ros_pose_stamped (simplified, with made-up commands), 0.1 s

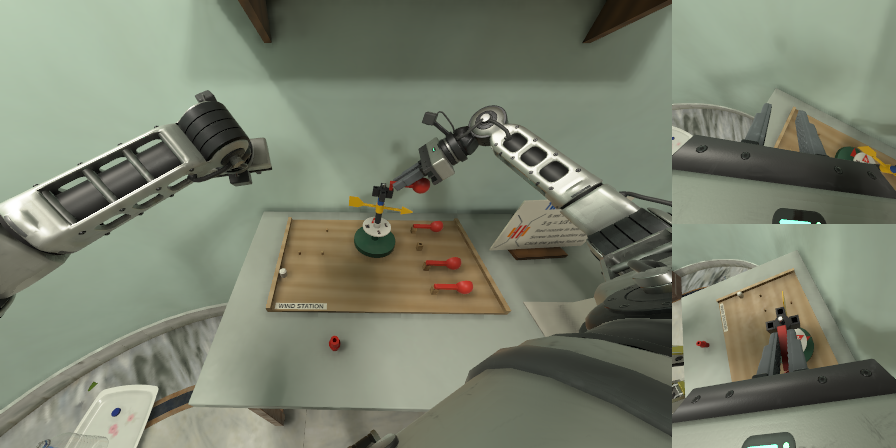R 480 -388 237, 41 57 -71, 81 -58 0, 11. L 589 -51 301, 75 -13 -65, -17 -98 0, 35. Base. Head -26 43. Camera 114 -36 546, 66 -32 -68, -43 -90 0
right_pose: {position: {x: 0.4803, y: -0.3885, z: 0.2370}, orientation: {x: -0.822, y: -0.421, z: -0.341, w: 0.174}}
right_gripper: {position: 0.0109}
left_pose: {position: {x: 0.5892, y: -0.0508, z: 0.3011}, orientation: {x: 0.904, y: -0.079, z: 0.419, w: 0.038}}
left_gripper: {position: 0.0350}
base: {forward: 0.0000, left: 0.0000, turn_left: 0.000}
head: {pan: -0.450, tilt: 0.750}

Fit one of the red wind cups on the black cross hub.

right_pose: {position: {x: 0.4806, y: -0.3880, z: 0.2285}, orientation: {x: -0.824, y: -0.421, z: -0.338, w: 0.175}}
right_gripper: {position: 0.0001}
left_pose: {position: {x: 0.5898, y: -0.0510, z: 0.3006}, orientation: {x: 0.904, y: -0.079, z: 0.419, w: 0.038}}
